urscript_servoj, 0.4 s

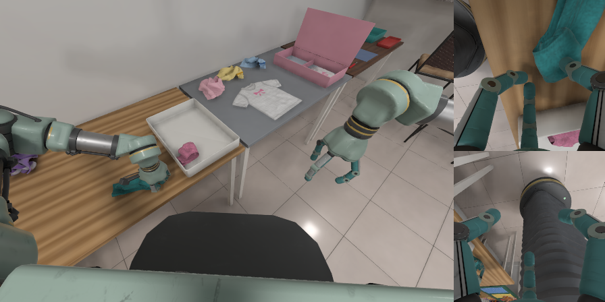R joints 90 62 -87 124 -114 106 26, 377 -259 1000, -10 14 -98, -99 -6 10, 89, tips 0 -53 147, 46 26 146, -46 26 147. L joints 88 49 -123 120 -140 82 122, 402 287 823, 7 15 -99, 40 90 17, 35, tips 0 54 147, 10 -6 146, -10 -6 146. Torso joints 398. Base. Head 3 52. Camera 101 3 1426, 62 3 -79, 5 -100 0
servoj([1.5630, 1.0738, -1.5177, 2.1582, -1.9812, 1.8567, 0.4470]) # right
rq_move(94) # right
set_thumb([0.000, -0.053, 0.147]) # right
set_index([0.046, 0.026, 0.146]) # right
set_middle([-0.046, 0.026, 0.147]) # right
servoj([1.5401, 0.8603, -2.1414, 2.0949, -2.4411, 1.4359, 2.1210]) # left
rq_move(192) # left
set_thumb([0.000, 0.054, 0.147]) # left
set_index([0.010, -0.006, 0.146]) # left
set_middle([-0.010, -0.006, 0.146]) # left
set_torso([0.398])
set_base([0.000, 0.000, 0.0000])
set_head([0.0489, 0.9002])

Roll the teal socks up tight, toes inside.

rq_move(93) # right
set_index([0.046, 0.027, 0.146]) # right
set_middle([-0.046, 0.027, 0.147]) # right
servoj([1.4942, 0.8515, -2.1390, 2.0625, -2.4635, 1.4072, 2.1325]) # left
rq_move(191) # left
set_thumb([0.000, 0.055, 0.146]) # left
set_index([0.010, -0.006, 0.147]) # left
set_middle([-0.010, -0.006, 0.147]) # left
set_base([0.000, 0.000, -0.0001])
